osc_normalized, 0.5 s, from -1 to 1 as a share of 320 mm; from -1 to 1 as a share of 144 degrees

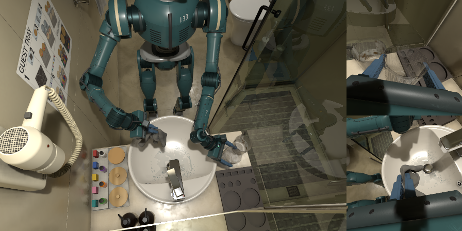R 521 -112 1045, 2 65 -76, 99 -13 -8, 6. L 654 245 928, 42 78 -46, 88 -47 1, 82. Base. Camera 854 -99 1912, -41 8 -91, 13 99 3

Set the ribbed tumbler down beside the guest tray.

[0.000, 0.000, 0.000, 0.000, 0.000, 0.000, 0.96, 0.003, -0.001, -0.158, 0.001, 0.001, 0.002, -0.32, 0.000, 0.000, 0.000]
